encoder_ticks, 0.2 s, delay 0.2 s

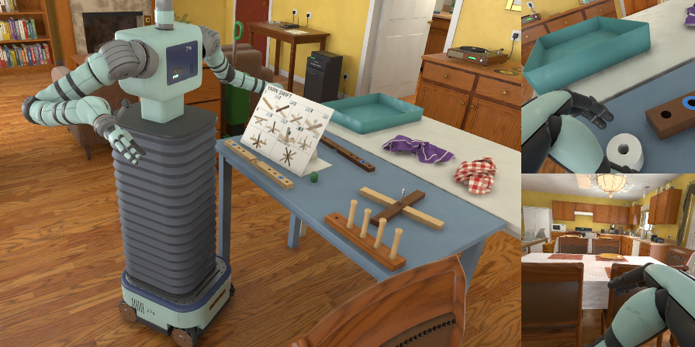R joints -47 37 42 144 47 -48 88, 271 -472 1112, 72 23 -66, 52 -81 28, 81, tips 13 -10 103, 18 89 104, 3 90 105. L joints -14 49 20 61 81 -33 26, 290 703 837, 41 -23 -88, -49 -87 0, 59, tips 13 -3 105, 20 -75 105, 6 -75 105. Torso joints 356. Base. Camera 988 -1243 1606, -37 80 -47, 89 45 5
1512,2466,2522,3684,2586,1506,3049,81,13,-10,103,18,89,104,3,90,105,1886,2607,2271,2742,2970,1668,2348,59,13,-3,105,20,-75,105,6,-75,105,356,0,0,2048

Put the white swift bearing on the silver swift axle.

1512,2466,2522,3684,2586,1507,3049,81,13,-10,103,18,89,104,3,90,105,1918,2586,2260,2695,2976,1691,2300,59,13,-3,105,20,-75,105,6,-75,105,356,0,0,2048
